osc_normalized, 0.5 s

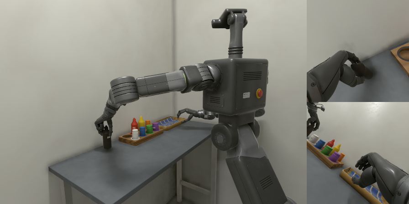R 493 -84 92, 55 54 -64, 45 45 77, 31, tips 15 24 124, 21 70 125, 4 70 125, -12 71 122, -28 73 109. L 468 505 104, 3 -7 -100, -89 -46 0, 41, tips 15 -18 124, 24 -74 125, 6 -73 125, -10 -42 57, -22 -41 51. Base. Camera -572 827 448, 84 -53 -16, -54 -84 -3

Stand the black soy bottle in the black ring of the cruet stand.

[0.000, 0.000, 0.000, 0.000, 0.000, 0.000, 0.35, 0.000, 0.000, 0.000, 0.000, 0.000, 0.000, 0.000, 0.000, 0.000, 0.000, 0.000, 0.000, 0.000, 0.000, 0.000, 0.127, -0.236, 0.238, 0.014, 0.005, -0.168, 0.45, 0.000, 0.000, 0.000, 0.000, 0.000, 0.000, 0.000, 0.000, 0.000, 0.001, -0.009, -0.007, 0.000, 0.000, 0.000, 0.000, 0.000, 0.000]
